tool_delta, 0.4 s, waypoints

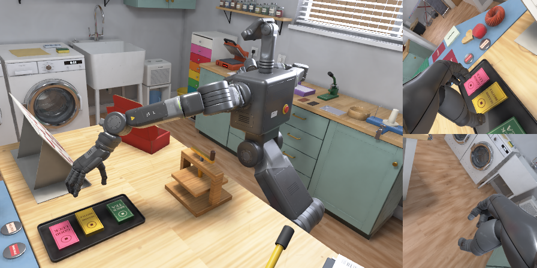R 216 603 1755, -5 100 2, -92 -5 39, 26, tips 15 19 125, 15 75 126, 6 44 74, -10 40 66, -21 39 60. L -298 606 760, 5 100 -8, 83 0 55, 77, tips 15 -1 124, 21 -93 125, 4 -92 125, -13 -93 121, -28 -94 107. Base. Camera 1522, 4 46 89, 100 -10 0

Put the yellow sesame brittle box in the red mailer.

R499500500500500500499t500499499i500499500m500499500r500499500l501500499 L487482558499499493501t500500500i500500500m500500500r500500500l500500500 B500500500
